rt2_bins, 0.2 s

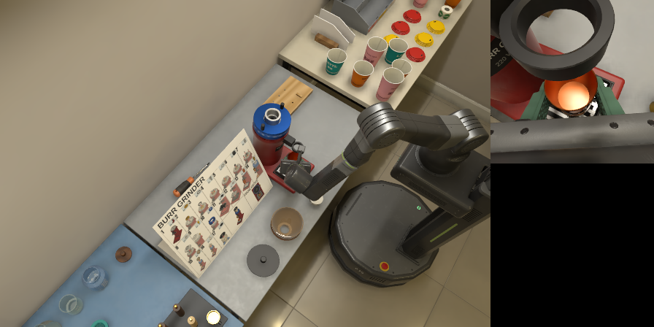R 499 302 100, 36 -61 -71, -86 -51 1, 54. Base. Camera 235 1036 1450, 27 -39 -88, -79 -61 3

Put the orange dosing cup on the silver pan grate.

0 128 128 125 128 128 128 147 128 128 128
